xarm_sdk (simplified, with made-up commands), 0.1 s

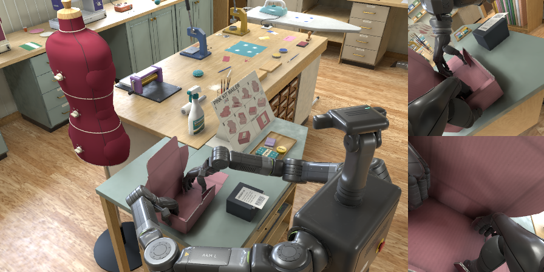R 605 -7 872, -6 13 -99, 98 21 -4, 66, tips 14 7 124, 21 88 126, 3 87 126, -13 88 122, -27 90 109. L 554 171 871, -8 -1 -100, -11 99 0, 3, tips 14 -39 123, 19 -58 125, 3 -56 124, -12 -54 120, -28 -55 109. Base. Camera -193 717 1920, 58 -57 -58, -71 -70 -2
right.set_servo_cartesian([605.4, -7.0, 872.3, -177.9, -8.0, 101.8])
right.set_gripper_position(581)
right.move_thumb(14.2, 6.8, 124.4)
right.move_index(20.8, 87.7, 125.6)
right.move_middle(3.4, 87.0, 125.5)
right.move_ring(-12.6, 87.8, 121.8)
right.move_little(-27.2, 89.8, 108.9)
left.set_servo_cartesian([553.8, 170.8, 871.4, 180.0, -4.5, -173.6])
left.set_gripper_position(28)
left.move_thumb(14.5, -39.0, 123.3)
left.move_index(18.5, -57.9, 124.8)
left.move_middle(3.4, -56.4, 123.5)
left.move_ring(-11.9, -54.5, 120.0)
left.move_little(-27.7, -54.7, 109.0)
base.move(0.0, 0.0, 0.0)

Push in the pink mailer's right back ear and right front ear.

right.set_servo_cartesian([606.9, 3.4, 871.7, -178.0, -8.0, 101.8])
right.set_gripper_position(591)
right.move_thumb(15.1, 6.2, 124.5)
right.move_index(21.2, 87.5, 126.0)
right.move_middle(3.5, 87.1, 125.5)
right.move_ring(-12.7, 88.0, 121.9)
left.set_servo_cartesian([554.0, 170.4, 870.7, 180.0, -4.4, -173.6])
left.set_gripper_position(0)
left.move_thumb(17.8, -71.0, 106.6)
left.move_index(19.5, -40.3, 117.6)
left.move_middle(4.2, -47.7, 118.9)
left.move_ring(-11.5, -50.5, 118.2)
left.move_little(-27.7, -54.6, 109.0)
base.move(0.0, 0.1, 0.0)
